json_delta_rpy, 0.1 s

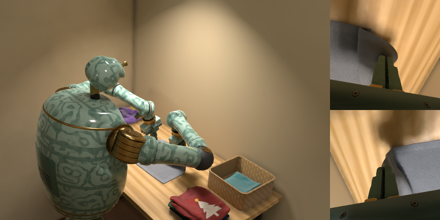R 517 -70 132, 31 1 -95, -95 -3 -31, 3. L 516 154 100, 32 0 -95, 95 1 32, 2. Base. Camera -548 -1109 1041, 60 68 -42, 76 -64 6

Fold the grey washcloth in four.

{"right": {"position": {"x": -4.2, "y": -0.4, "z": -1.3}, "rotation": {"roll": 0.0, "pitch": -0.1, "yaw": 0.0}, "grip": 0.00}, "left": {"position": {"x": -3.0, "y": 0.2, "z": -1.4}, "rotation": {"roll": -0.2, "pitch": -0.2, "yaw": 0.0}, "grip": 0.00}}
